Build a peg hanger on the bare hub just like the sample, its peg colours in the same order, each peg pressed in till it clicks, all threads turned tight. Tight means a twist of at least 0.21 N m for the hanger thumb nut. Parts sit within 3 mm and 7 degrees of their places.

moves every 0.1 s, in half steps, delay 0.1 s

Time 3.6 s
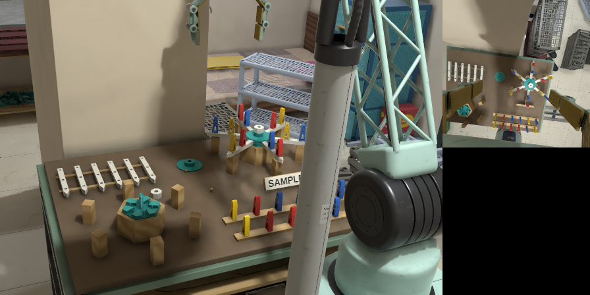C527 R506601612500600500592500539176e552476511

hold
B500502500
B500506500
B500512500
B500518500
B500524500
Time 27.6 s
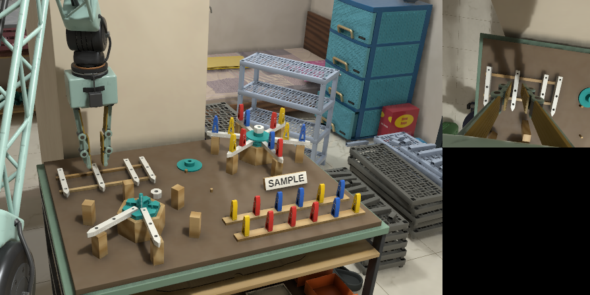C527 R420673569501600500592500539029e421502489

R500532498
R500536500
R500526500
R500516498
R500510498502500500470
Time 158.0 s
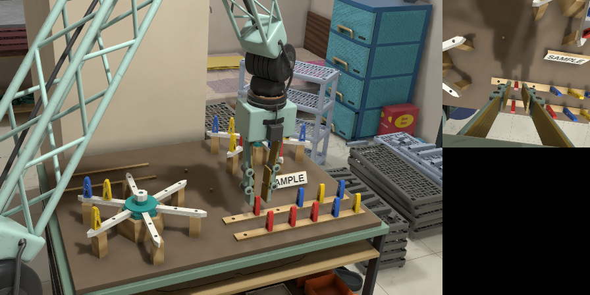C527 R528673530500600500592500539032e483499466

R500524500
R500512500
R500508500502500500468
hold
R500500500500500500500
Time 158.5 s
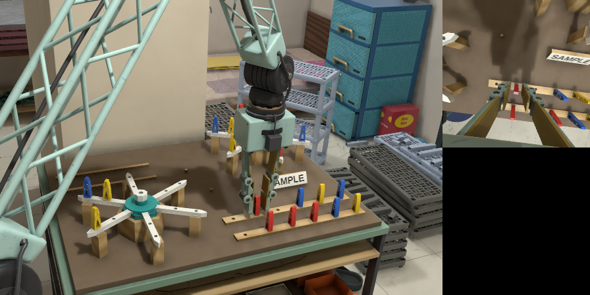C527 R528678530500600500592500539031e485502469

R500500500
hold
hold
hold
R500496500
R498492500
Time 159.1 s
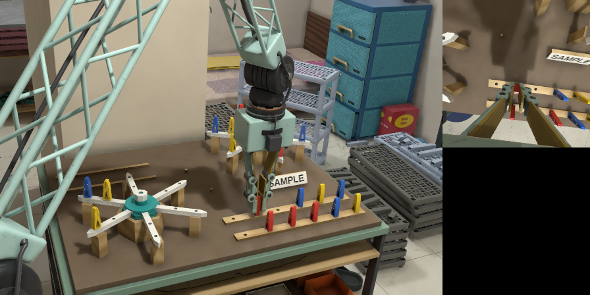C527 R528678530500600500592500539011e485502469

R496480497
R489470494500504500500
R468462487500512500500
R445458479500520500500
R422454468498528500500
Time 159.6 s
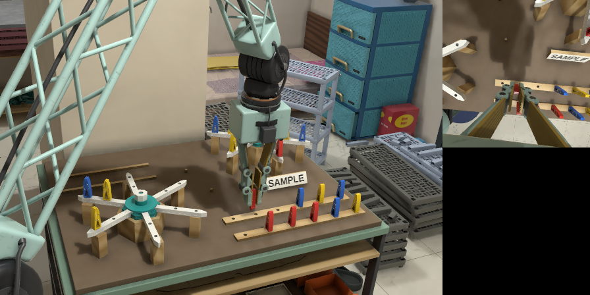C527 R523671528500600501594499533011e481497465

R407454461498536502500
R399456460497538504500
R399456458497538504500
R400460456497538506500
R398460456497538506500
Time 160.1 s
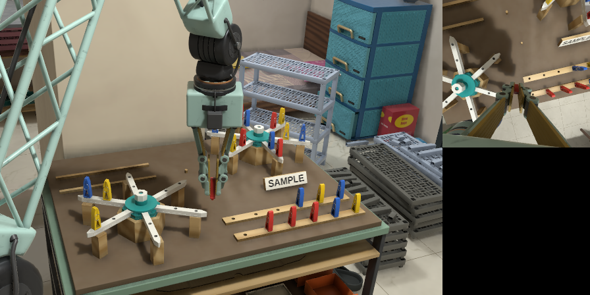C527 R497658517502600502600498500011e463483452

R397462458497538506500
R395464457497538506500
R395470457497540506500
R393476457497540506500
R395498457497538506500
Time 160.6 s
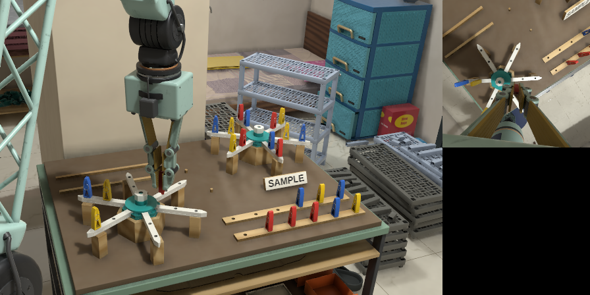C527 R469649505503600501593498463011e444472437

R401520458499536506500
R418536467499532506500
R439538474499524506500
R464538486499514508500
R483528493499506506500
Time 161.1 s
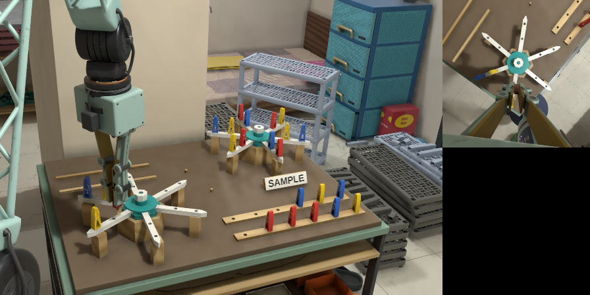C527 R447656496502600500579499438011e434470434

R496518499
R500512500
hold
hold
hold
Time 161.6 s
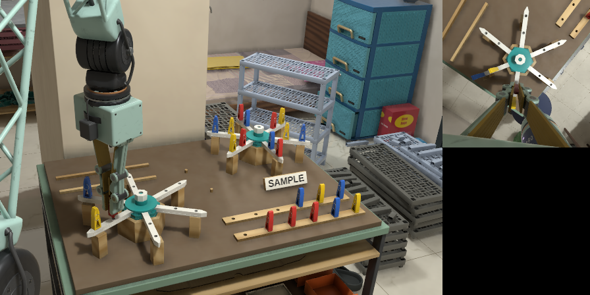C527 R446659495500600500578500437011e435472439

R500502502
R500506502
R500510502
R500510500
R500510500
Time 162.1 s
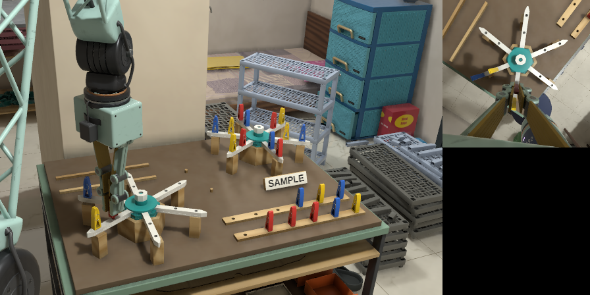C527 R446661496500600500578500437011e435472440

R500510500
R500512500
R500512500
R500500500
hold
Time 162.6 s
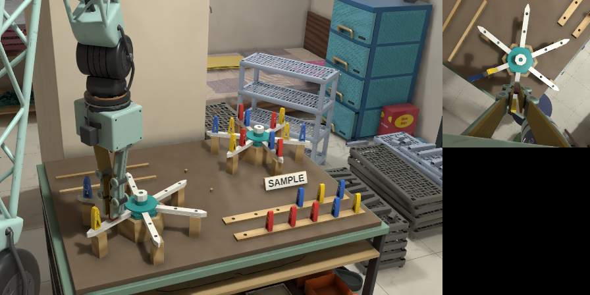C527 R446662496500600500578500437011e435473442

hold
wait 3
R500500500500500500521
hold
hold
hold
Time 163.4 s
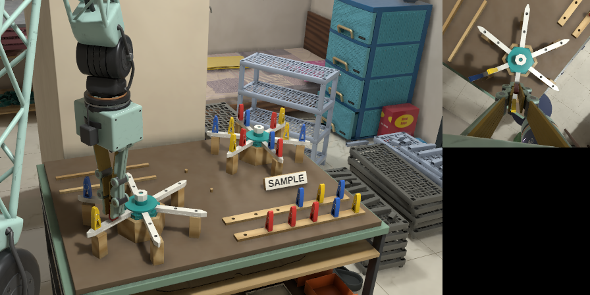C527 R446662496500600500578500437024e435473442

hold
hold
R498498500
R498482500
R502460500
R508440501500498500500
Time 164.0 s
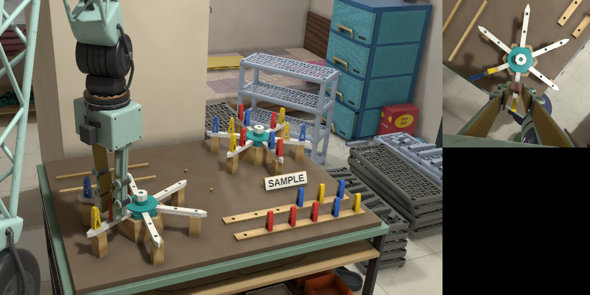C527 R446661496500600500578500437032e435472440

R519434505500492500500
R551456510498482500500
R584486517498472500500
R609508525498464500500
R618516522498460500500
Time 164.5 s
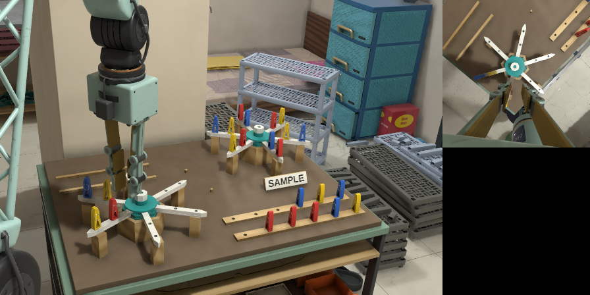C527 R459649499499600500587501451032e441470432

R622522523500458498500
R622524523501458496500
R624524523501458494500
R624526525501458492500
R622526523501458492500
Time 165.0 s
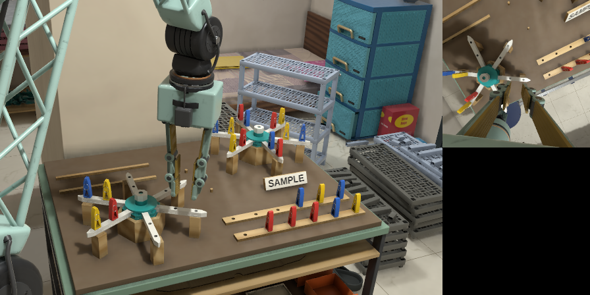C527 R492654505497600500599503489032e460478443

R622524523501458494500
R624524523501460494500
R620524523501460494500
R604524520501464494500
R587524515501472494500
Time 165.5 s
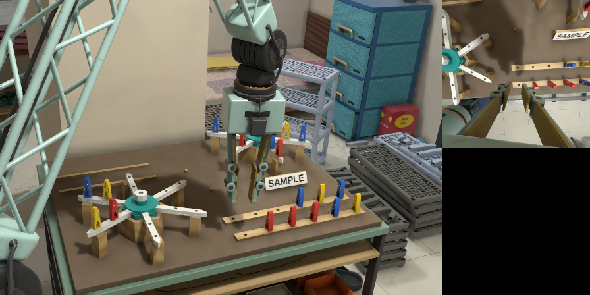C527 R521660511497600499597503523032e476486450

R557522509503482492500
R533520507503490492500
R516516502501494494500
R506510501
R502504500
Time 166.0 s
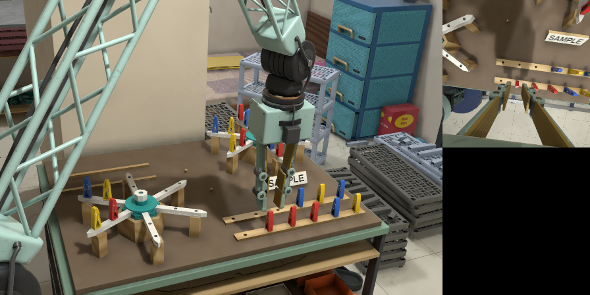C527 R534665514499600500592501539032e485492454

hold
R500502500
hold
R500502500
R500514500
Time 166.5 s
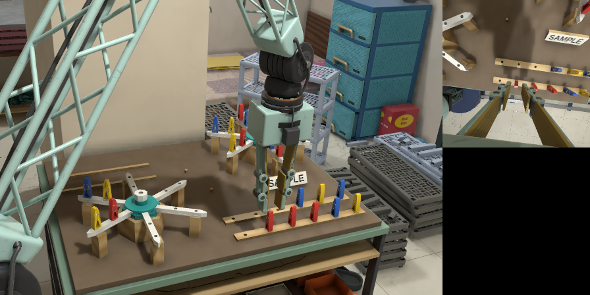C527 R535666514500600500592500539032e485492454

R500530498
R500544498
R500546498
R500536500
R500524500
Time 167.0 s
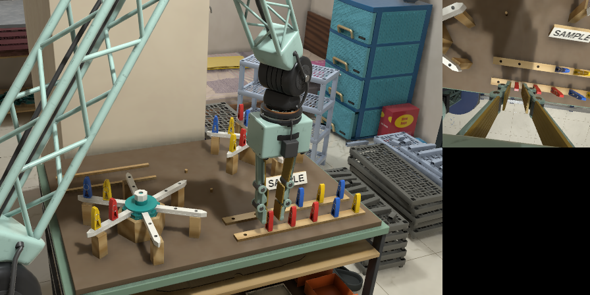C527 R535675513500600500592500539032e489497459

R500514500
R500508500502500500468
hold
hold
hold
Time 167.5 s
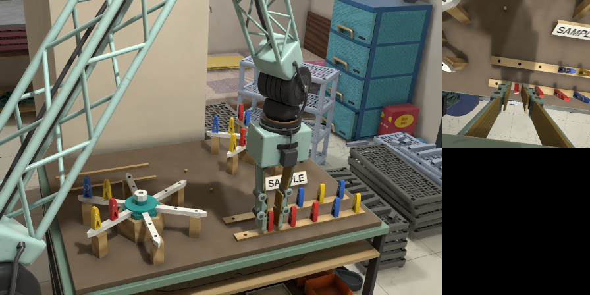C527 R535678513500600500592500539023e490498460

hold
hold
hold
R500496500
R498490502
R493476503
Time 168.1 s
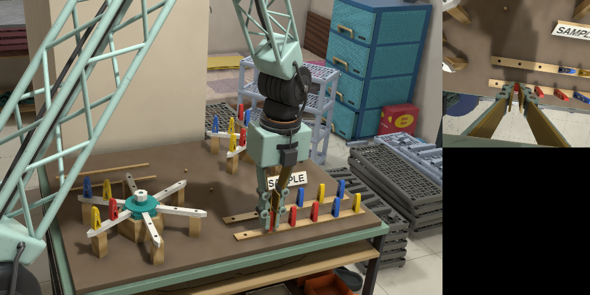C527 R535677513500600500592500539011e490498459

R483466505
R453462515500502500500
R423462527
R400462533
R389464535498500502500
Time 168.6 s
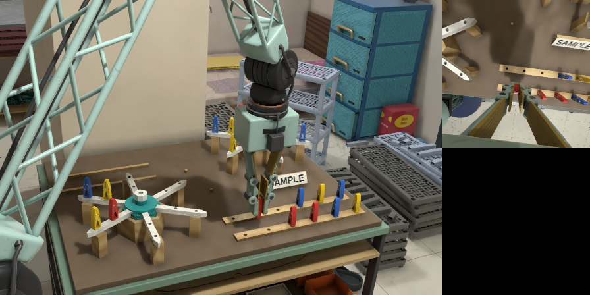C527 R525669517501600501592499538011e481492457

R385466539
R385466539499502504500
R387468539
R383472539501502506500
R381478538
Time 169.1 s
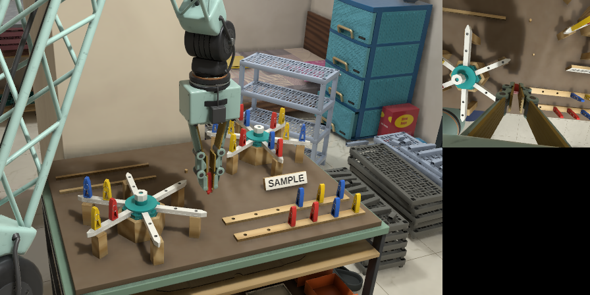C527 R494660527503600500593498537011e460485458

R382486540
R382490542
R382492540501502506500
R391496536
R408504530
